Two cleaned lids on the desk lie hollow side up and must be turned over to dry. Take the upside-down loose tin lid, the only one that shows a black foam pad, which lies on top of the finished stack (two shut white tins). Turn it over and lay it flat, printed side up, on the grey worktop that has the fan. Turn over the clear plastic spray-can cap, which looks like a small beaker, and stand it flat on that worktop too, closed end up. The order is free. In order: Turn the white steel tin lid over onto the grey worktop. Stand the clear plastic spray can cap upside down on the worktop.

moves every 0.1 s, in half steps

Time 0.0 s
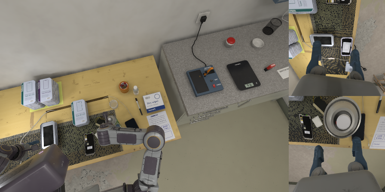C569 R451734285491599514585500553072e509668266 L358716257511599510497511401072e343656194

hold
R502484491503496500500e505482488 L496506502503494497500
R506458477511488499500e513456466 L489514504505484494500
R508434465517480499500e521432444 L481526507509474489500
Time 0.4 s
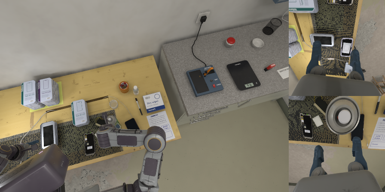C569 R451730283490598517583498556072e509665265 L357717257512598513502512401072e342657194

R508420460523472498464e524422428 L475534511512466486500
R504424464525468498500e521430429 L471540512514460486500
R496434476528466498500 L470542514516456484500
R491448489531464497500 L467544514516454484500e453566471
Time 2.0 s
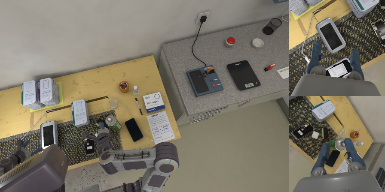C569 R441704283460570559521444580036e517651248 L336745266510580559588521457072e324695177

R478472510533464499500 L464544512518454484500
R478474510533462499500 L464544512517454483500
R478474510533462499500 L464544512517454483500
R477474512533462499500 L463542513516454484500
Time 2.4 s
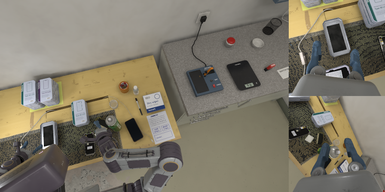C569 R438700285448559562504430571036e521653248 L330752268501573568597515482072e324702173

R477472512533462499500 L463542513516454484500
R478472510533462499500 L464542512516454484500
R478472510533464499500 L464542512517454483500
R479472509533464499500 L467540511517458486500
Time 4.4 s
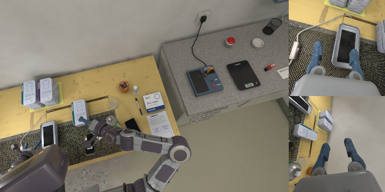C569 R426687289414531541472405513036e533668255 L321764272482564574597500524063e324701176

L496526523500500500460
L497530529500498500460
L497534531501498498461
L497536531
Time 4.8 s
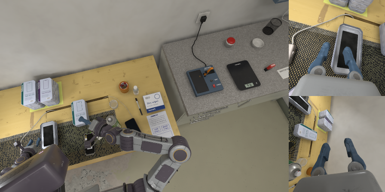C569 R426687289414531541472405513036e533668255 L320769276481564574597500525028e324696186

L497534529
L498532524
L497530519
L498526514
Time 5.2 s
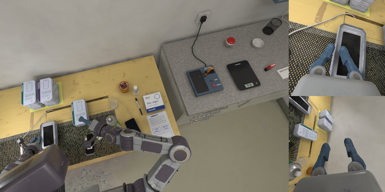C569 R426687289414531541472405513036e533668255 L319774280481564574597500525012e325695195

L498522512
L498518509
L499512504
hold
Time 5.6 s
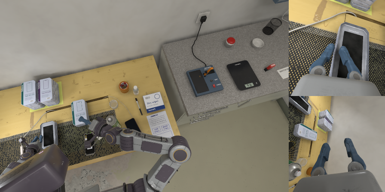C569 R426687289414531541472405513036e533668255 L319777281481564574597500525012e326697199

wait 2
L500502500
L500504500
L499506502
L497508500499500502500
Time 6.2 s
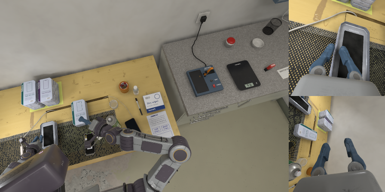C569 R426687289414531541472405513036e533668255 L319777281481564574597500525012e326697199

L498508499
L498508499
L500508500
L500506500
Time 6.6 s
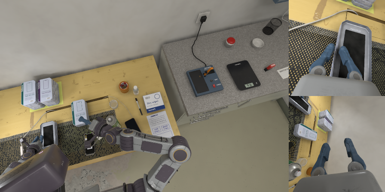C569 R426687289414531541472405513036e533668255 L319779281481564574597500525012e326697200

L500506500
hold
L500504500
L500504500
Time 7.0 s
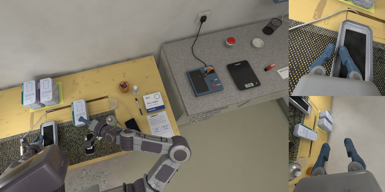C569 R426687289414531541472405513036e533668255 L319779281481564574597500525011e326698200

hold
L500500500
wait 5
L500500500500500500488
hold
L500502500
hold
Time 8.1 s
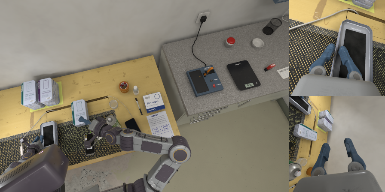C569 R426687289414531541472405513036e533668255 L319779281481564574597500525007e326698200

hold
hold
hold
hold
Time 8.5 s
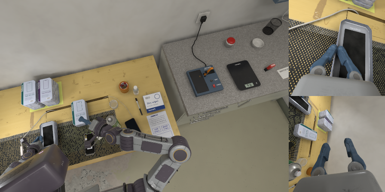C569 R426687289414531541472405513036e533668255 L319780281481564574597500525000e326698200

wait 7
L502494501
L502484501
L502466501
L503446500
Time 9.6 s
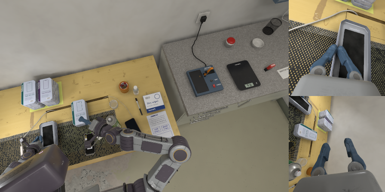C569 R426687289414531541472405513036e533668255 L319777281481564574597500525000e326697199

L509428502501504498500
L523412506500508497500
L545404514500512494500
L569400521498516490500
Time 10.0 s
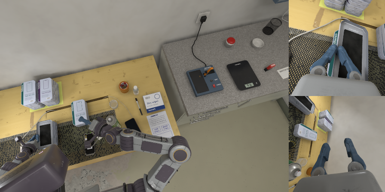C569 R426687289414531541472405513036e533668255 L322765282484564575598499522000e325692193

L586400525499522486500
L598402530499526486500
L602402531497528485500
L606404532497528485500
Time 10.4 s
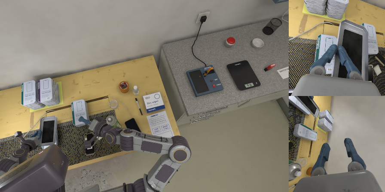C569 R426687289414531541472405513036e533668255 L337749287498565576599492509000e326686192

L608404530497528485500
L609404532499528483500
L609402532499528483500
L609402532499528483500
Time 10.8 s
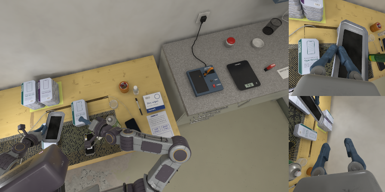C569 R426687289414531541472405513036e533668255 L354733292515566574598484494000e330677196

L611402530499528483500
L611402530499528483500
L611402530499528483500
L609402529497528485500
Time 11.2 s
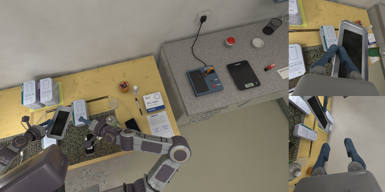C569 R426687289414531541472405513036e533668255 L371717297532564570595475480000e335669202

L606404529497528485500
L605406528497528485500
L599412525499526483500
L590420523499522486500
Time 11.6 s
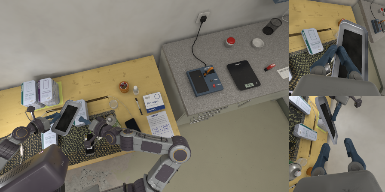C569 R426687289414531541472405513036e533668255 L388702302547562563588467466000e342663209

L567442517499516489500
L539464509
hold
hold
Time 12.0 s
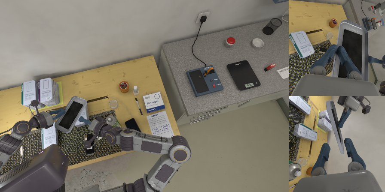C569 R426687289414531541472405513036e533668255 L396694304554560559584463460000e346662213

hold
R499500502500498500500
R486506507
R474510512498496499500
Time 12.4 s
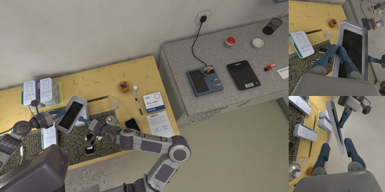C569 R425687290414531541472405513036e532668255 L396694304555560559584463460000e346662213

R461516519
R454516521497496500500
R452518523
R455516520
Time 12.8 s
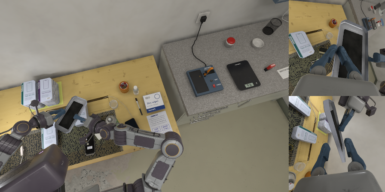C569 R418690293413532538471405514036e526667259 L396694304555560559584463460000e346662213

R461516519
R467512514500500500500
R478510510
hold
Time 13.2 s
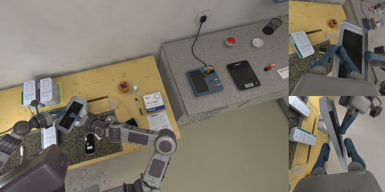C569 R413692295413532538471405514036e520667262 L396694304555560559584463460000e346662213

hold
R498500499500500500464
hold
hold
R500500500
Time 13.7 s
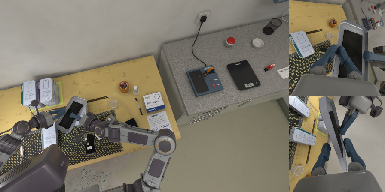C569 R413692295413532538471405514029e519667263 L396694304555560559584463460000e346662213

hold
hold
hold
hold
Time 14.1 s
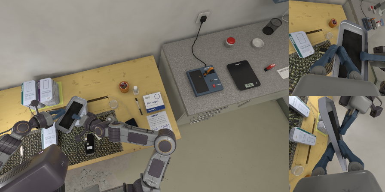C569 R413692295413532538471405514004e519667263 L396694304555560559584463460000e346662213

hold
hold
hold
hold
L500500500500500500510
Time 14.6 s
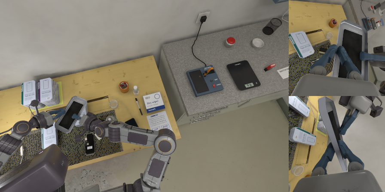C569 R413692295413532538471405514003e519667263 L396694304555560559584463460000e346662213

hold
hold
hold
L496494502
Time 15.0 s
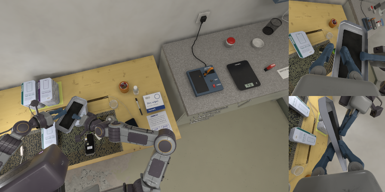C569 R413692295413532538471405514003e519667263 L396694304555560559584463460016e346662213

L489484507
L473476514500500500540
L452476523500500500540
L430482525502500501540
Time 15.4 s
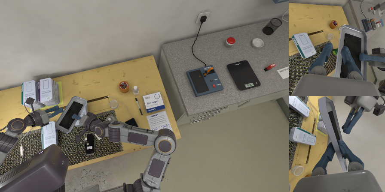C569 R413692295413532538471405514003e519667263 L392691306555560559584463460025e347661213

L411492522503500503540
L403496500507500504540
L406492468510500506534
R500500500521492491500 L412482434514500509500
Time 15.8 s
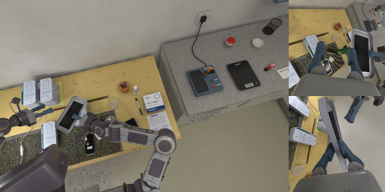C569 R413692295413532538471405514003e519667263 L376690305553558561585466458061e343663211

R500500500556480474500 L422474406515500513500
R500500500592468459500 L433472397517500514500
R500500500609460451500 L444474398515500513500
R500500500617456447500 L459482421511500509500
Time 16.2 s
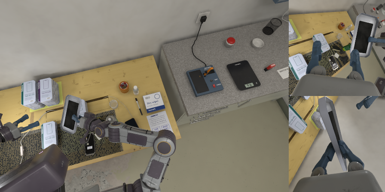C569 R413692295413532538454419464003e519665261 L365685289549556567587476456072e336664193

R502498501619456446500 L477490452
R502498501622456445500e495480488
R500500500622456445500
R500500500622456445500
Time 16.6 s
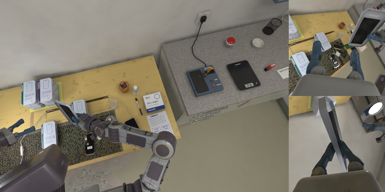C569 R413692295413532538454477414003e518661259 L364685285548556568587478456072e334666187

R500500500619456446500
R500500500619456446500
R500500500620456444500
R502500501622456445500
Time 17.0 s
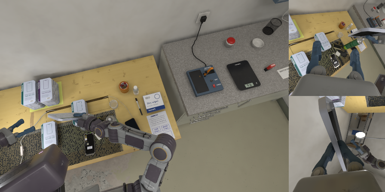C569 R413692295413532538480549415003e516657256 L364685285548556567587478456072e334666187

R500500500622456445500
R502500501620456447500e487482484
R500500500622456445500
R500500500601462454500
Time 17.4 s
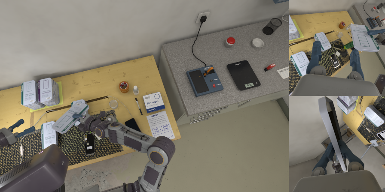C569 R413692295413532539518592465003e514654253 L364685285548556567587478456072e334666187

R500500500564476470500
hold
hold
hold
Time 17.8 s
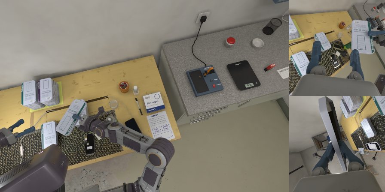C569 R413692295413532538529595486003e513652252 L364685285548556567587478456072e334666187

hold
hold
B500497500
B501491500
B502484500
